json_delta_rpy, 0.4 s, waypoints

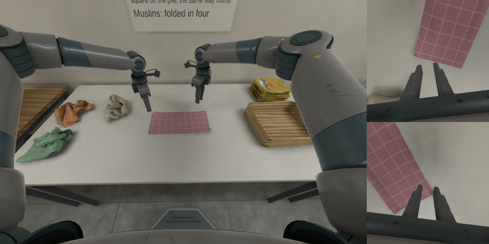R 734 -95 98, 0 0 -100, 83 -56 0, 28. L 670 202 91, 1 0 -100, -91 -42 0, 28. Base. Head 0 49. Camera 135 1 581, 66 0 -75, 0 -100 0

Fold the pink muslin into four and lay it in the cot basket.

{"right": {"position": {"x": -3.2, "y": 30.5, "z": 0.0}, "rotation": {"roll": -0.1, "pitch": 0.1, "yaw": -21.9}}, "left": {"position": {"x": -47.8, "y": -23.7, "z": 5.3}, "rotation": {"roll": 0.0, "pitch": 0.2, "yaw": 20.9}}, "base": {"forward": 0.0, "left": -0.2, "turn_left": 0.0}, "head": {"pan": 0.0, "tilt": -0.1}}
